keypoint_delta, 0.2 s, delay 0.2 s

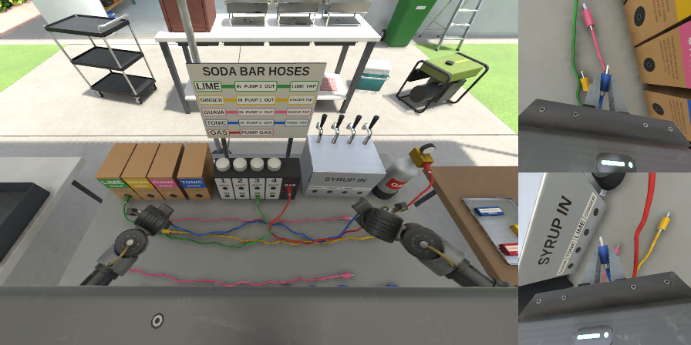R 388 663 299, 25 79 55, 63 30 -72, 16. L -395 741 298, -32 87 37, 49 -18 85, 16. Base. Head 0 54. Camera 824, 0 81 58, 100 0 0

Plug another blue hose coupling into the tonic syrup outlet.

R424504497447502499431497530 L509500490515495510523492542 B500500500
